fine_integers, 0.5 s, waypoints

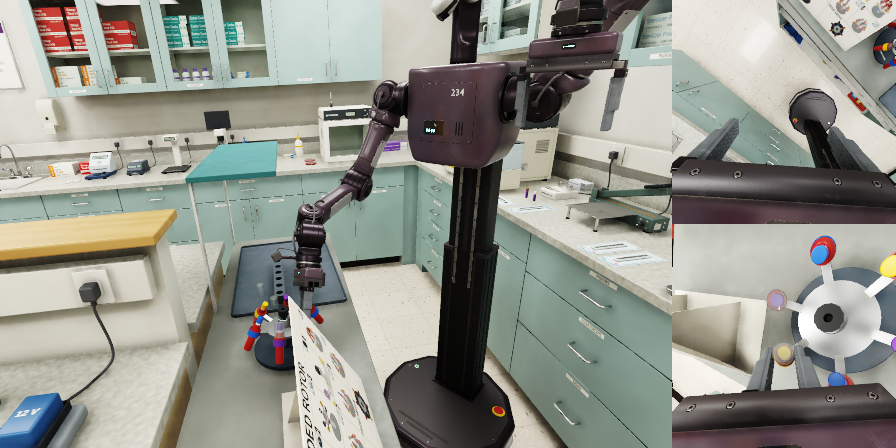R 605 -113 126, 45 28 -85, -31 -85 -43, 24. L 422 354 608, 0 0 -100, 0 -100 0, 110. Base. Camera 1098 518 684, -66 -66 -36, -70 72 -5
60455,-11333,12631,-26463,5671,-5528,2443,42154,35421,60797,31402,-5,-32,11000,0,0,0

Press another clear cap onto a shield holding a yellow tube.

60098,-11382,12553,-26562,5679,-5477,3743,42142,35419,60794,31407,-4,-15,11000,-13,-8,3
